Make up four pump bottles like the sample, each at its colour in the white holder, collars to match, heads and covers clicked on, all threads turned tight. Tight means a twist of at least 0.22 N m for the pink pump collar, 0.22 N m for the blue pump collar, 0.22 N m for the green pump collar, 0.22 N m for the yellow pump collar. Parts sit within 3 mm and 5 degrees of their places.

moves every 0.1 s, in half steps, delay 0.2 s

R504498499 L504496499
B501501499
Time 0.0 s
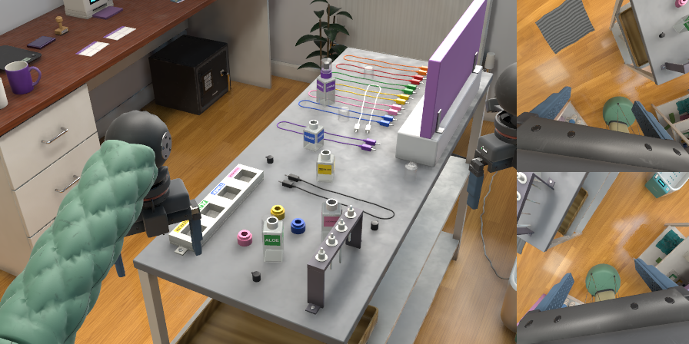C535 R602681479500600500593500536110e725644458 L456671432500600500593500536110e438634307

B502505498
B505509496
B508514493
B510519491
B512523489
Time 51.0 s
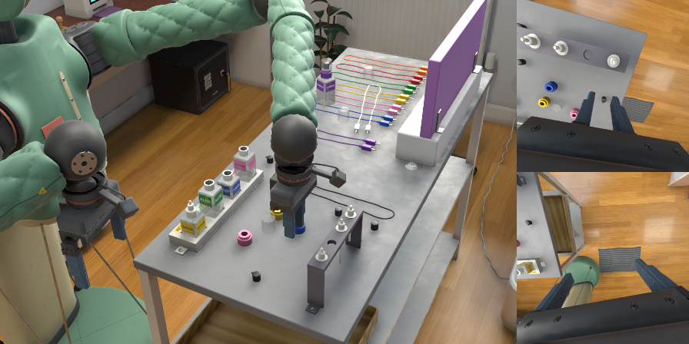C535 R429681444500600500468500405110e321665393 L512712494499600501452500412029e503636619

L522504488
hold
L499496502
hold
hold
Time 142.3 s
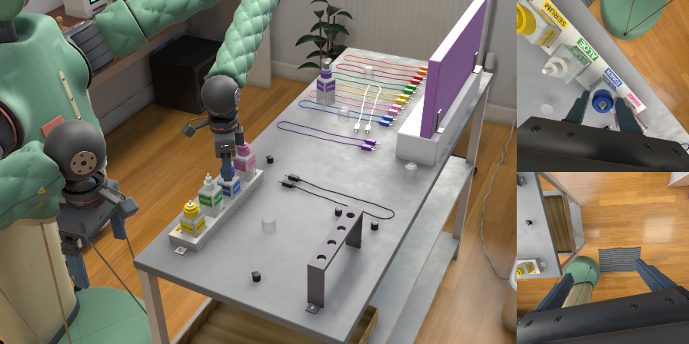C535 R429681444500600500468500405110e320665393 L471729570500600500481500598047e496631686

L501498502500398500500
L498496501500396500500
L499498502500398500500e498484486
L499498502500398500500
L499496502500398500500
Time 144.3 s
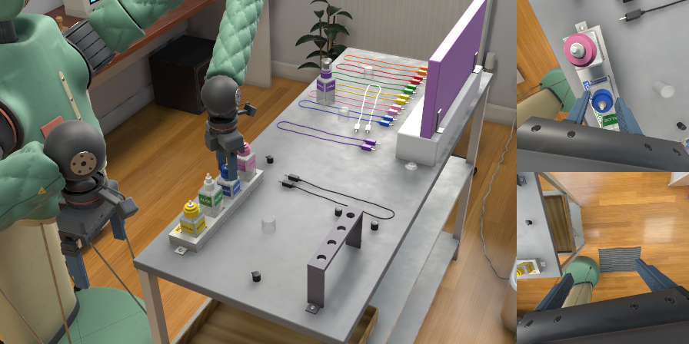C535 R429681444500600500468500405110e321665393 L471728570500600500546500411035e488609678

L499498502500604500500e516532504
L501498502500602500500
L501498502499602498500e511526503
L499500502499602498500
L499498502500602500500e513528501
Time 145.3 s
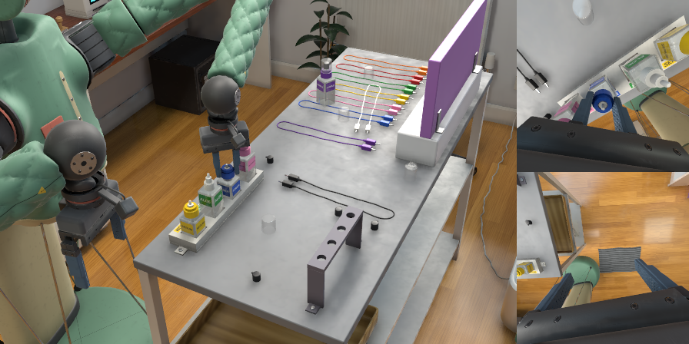C535 R429681444500600500468500405110e320665393 L471729570500600500401500486034e493623683

L499500502500604500500
L499500502499602498500e508518498
L499500502499604498500
L501500502500604500500e510522497
L501500502500604500500
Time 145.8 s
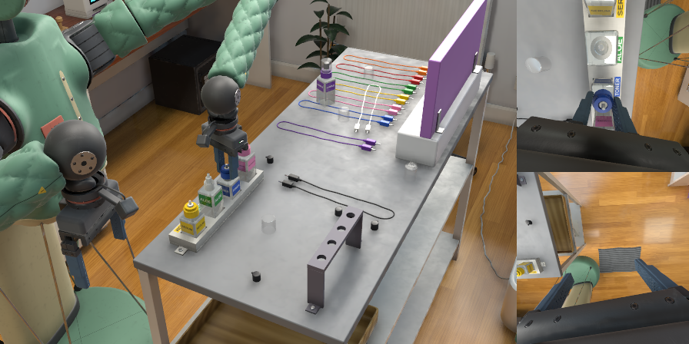C535 R429681444500600500468500405110e320665393 L471729570500600500434500575034e495628685

L501500502499600498500e508518498
L499500502499602498500
L498500501500604500500e508518498
L499500502500604500500
L499500502500604500500e508520498
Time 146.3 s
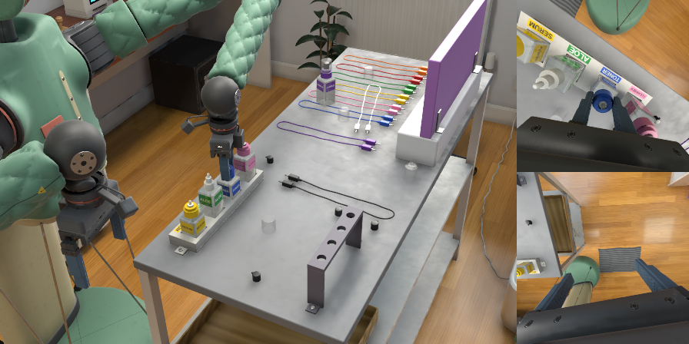C535 R429681444500600500468500405110e320665393 L471729570500600500525500597034e496632686

L499500502498604501500e506516498
L499500502500602500500
L499500502500590500500e506514498
L499500502500574500500
L499500502500544500500
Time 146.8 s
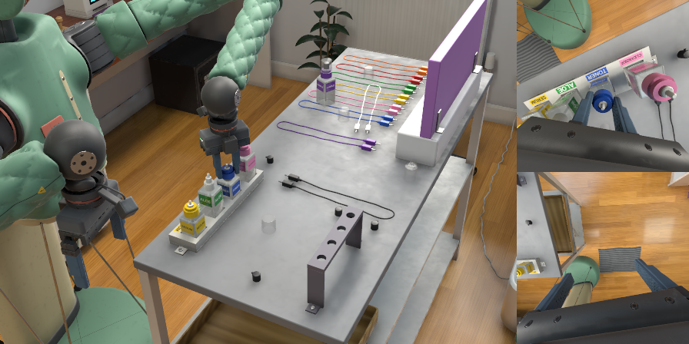C535 R429681444500600500468500405110e320665393 L471729570500600500594500533034e497636687

hold
L499500502500502500500
hold
L499500502500494500513
L499500502500468500500e502496493
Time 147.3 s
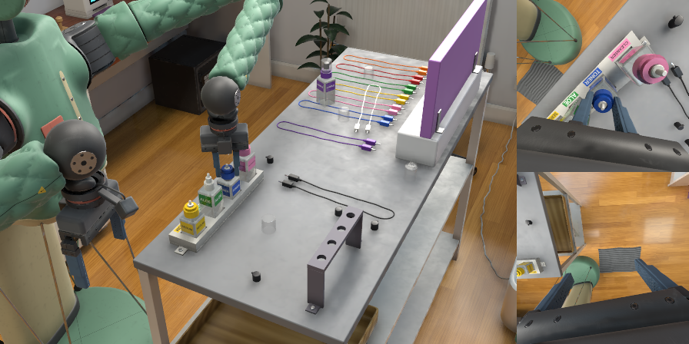C535 R429681444500600500468500405110e320665393 L471729570500600500600500506034e497638688

L501500502500436500500
L500496500500414500500e502492491
L499496502500402500500
L497496503499396498500e500488492
L497498503499398498500e499486490
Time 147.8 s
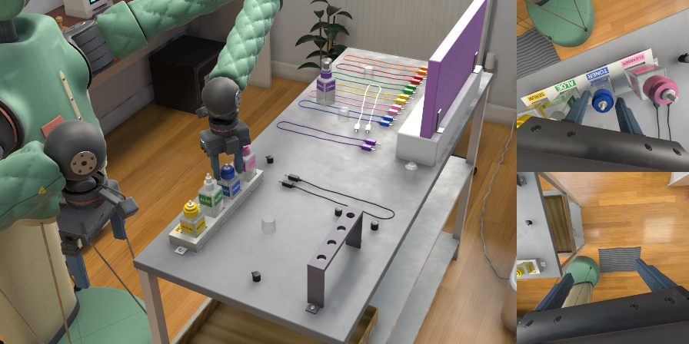C535 R429681444500600500468500405110e320665393 L471729570500600500583500555047e497636687

L499498502500398500500
L501498502500396500500e501490489
L501498502500396500500e499482490
L499496502500398500500
L497498503500396500500e499490490
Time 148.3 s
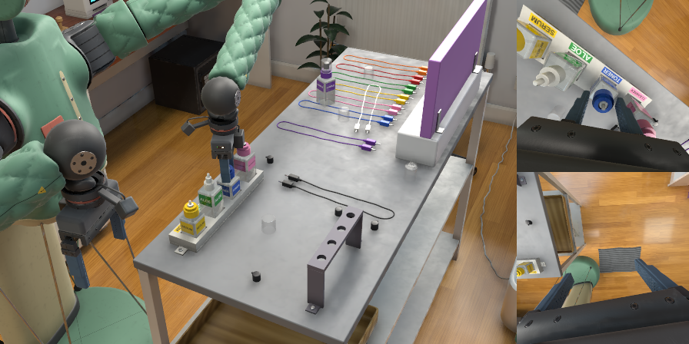C535 R429681444500600500468500405110e320665393 L471729570500600500501500600047e496632686

L499498502500398500500
L499496502500396500500e499486488
L499496502500398500500
L499498502499398498500e499486488
L499498502499398498500
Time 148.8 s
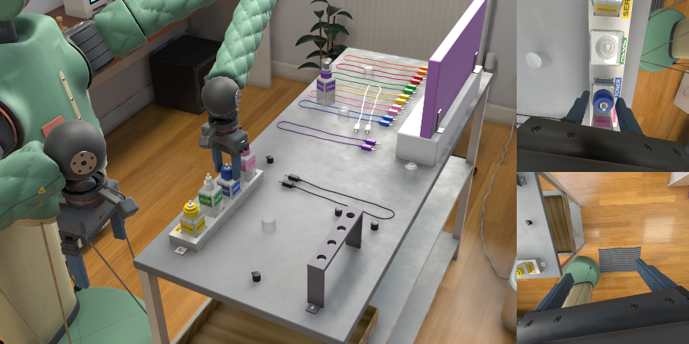C535 R429681444500600500468500405110e320665393 L471729570500600500417500556047e495628685

L498496501500398500500e500486485
L498498501498398501500e498482486
L499498502500396500500
L499498504500398500500e497484488
L499498502500398500500
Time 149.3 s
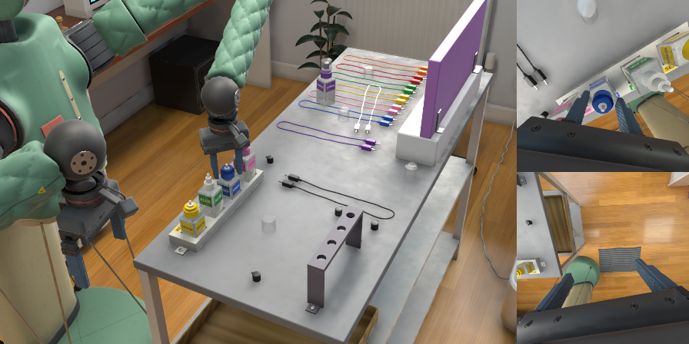C535 R429681444500600500468500405110e320665393 L471729570500600500408500462047e493622683

L499498502500398500500e498482484
L501496502500396500500
L499496502500398500500e496480485
L497498503499398498500
L499496502499402498500e495480483
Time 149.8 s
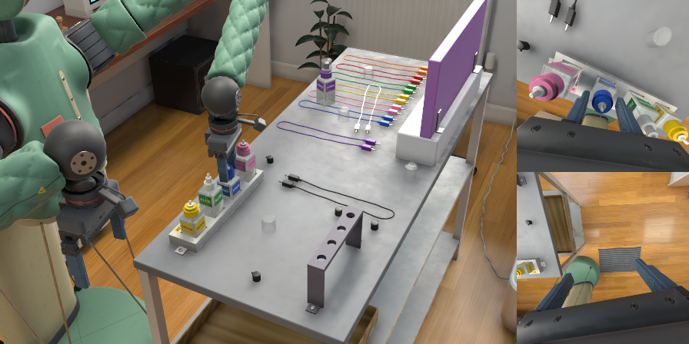C535 R429681444500600500468500405110e320665393 L471729570500600501482500402047e492617680

L499498502498410501500
L499498502498430501478e496486485
L499498502500488500500
L499498502500550500500
L499498502500584500500e514530504
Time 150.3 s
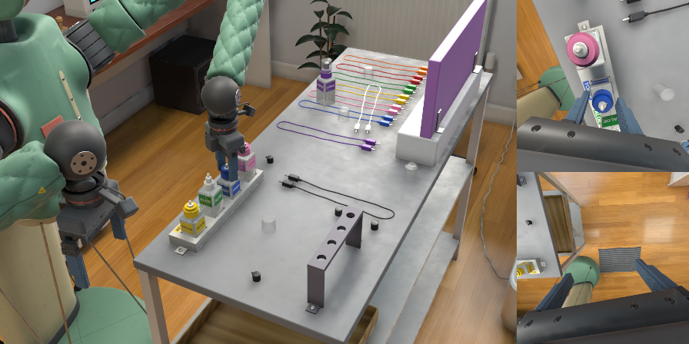C535 R429681444500600500468500405110e320665393 L471729570500600500555500416047e489610678

L501500502500598500500
L501500502500602500500e515528502
L499500502500604500500
L499500502500604500500e513528503
L499500502498602501500
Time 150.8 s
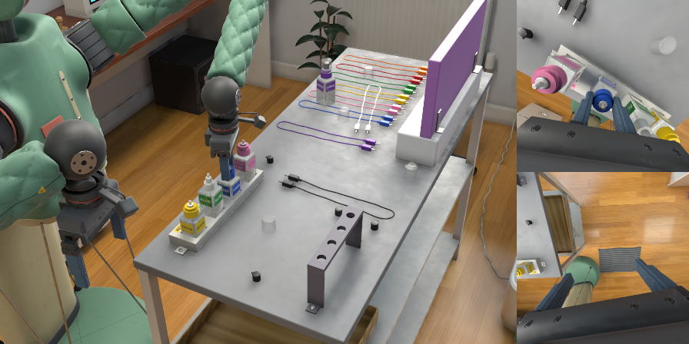C535 R429681444500600500468500405110e321665393 L471729570500600500475500403034e491616680

L499500502500604500500e511526501
L499500502500604500500
L498500501500602500500e512524499
L498500501500602500500
L499500502500604500500e510522499
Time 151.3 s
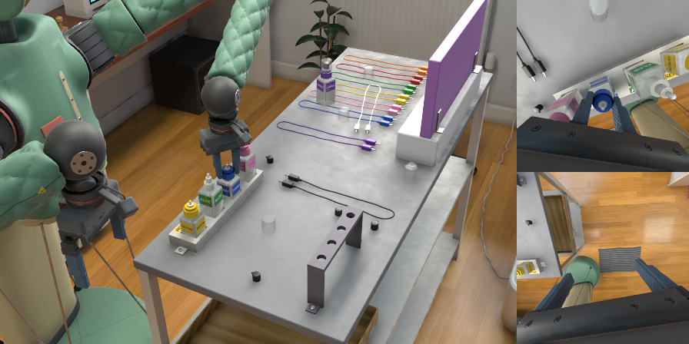C535 R429681444500600500468500405110e320665393 L471729570500600500406500467034e493622683

L499502502498604501500
L499502502500604500500e510524499
L499502502500604500500e508516498
L498500501500602500500
L498500501500604500500e510522497
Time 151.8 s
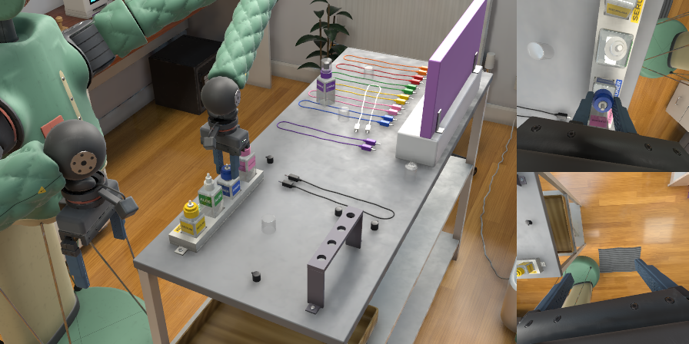C535 R429681444500600500468500405110e320665393 L471729570500600500420500560034e495628685

L501502502500602500500
L501502502498600501500e506520500
L499502502498602501500
L498502501500604500500e508516500
L498502501500604500500
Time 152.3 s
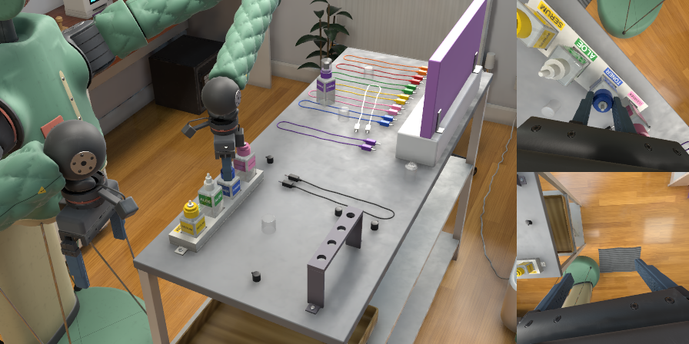C535 R429681444500600500468500405110e320665393 L471729570500600500506500600034e496632686

L499502502500602500500e508518498
L499502502498604501500
L499502502500600500500e508518498
L499502502500592500500
L499502502500574500500e505512496
